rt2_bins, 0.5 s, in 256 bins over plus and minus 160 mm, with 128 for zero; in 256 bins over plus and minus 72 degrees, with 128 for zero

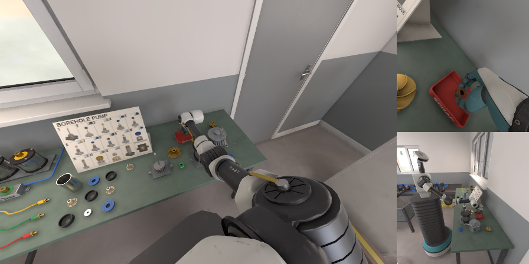R 644 -345 55, 0 0 -100, 99 11 0, 20, tips 15 30 123, 23 65 125, 6 66 125, -10 43 56, -22 41 51. Base. Head -35 45. Camera 63 -51 716, 57 -40 -71, -57 -82 0

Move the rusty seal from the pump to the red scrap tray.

0 128 128 106 128 128 128 241 128 128 128 128 128 128 128 128 128 128 128 128 128 128 128 128 128 128 128 128
